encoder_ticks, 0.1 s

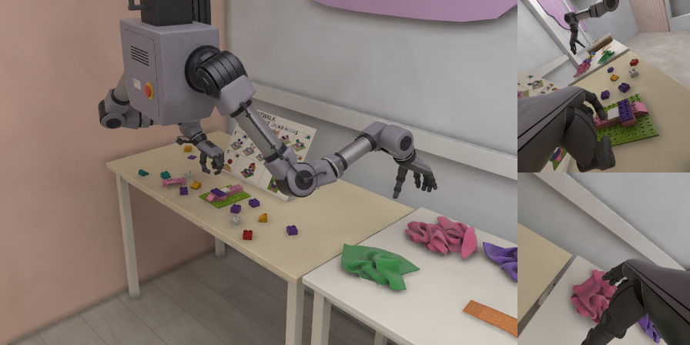R joints 23 23 87 24 -73 -1, 592 -426 196, 0 0 -100, 100 0 0, 96, tips 15 -12 123, 26 105 124, 5 106 125, -16 106 122, -40 102 103. L joints -23 38 111 79 -63 -67, 293 289 53, 0 -19 -98, -38 91 -18, 15, tips 15 -25 108, 23 -67 109, 5 -43 74, -11 -40 66, -27 -38 60. Torso joints 528. Base. Camera -626 -1364 910, 52 75 -41, 83 -56 1
2307,2314,3041,2318,1214,2035,96,15,-12,123,26,105,124,5,106,125,-16,106,122,-40,102,103,1786,2475,3308,2950,1327,1286,15,15,-25,108,23,-67,109,5,-43,74,-11,-40,66,-27,-38,60,528,0,0,2048

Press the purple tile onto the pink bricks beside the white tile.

2305,2314,3043,2317,1214,2036,96,15,-12,123,26,105,124,5,106,125,-16,106,122,-40,102,103,1784,2475,3308,2950,1328,1285,16,16,-24,107,23,-67,109,5,-43,74,-11,-40,66,-27,-38,60,528,-6,53,2078
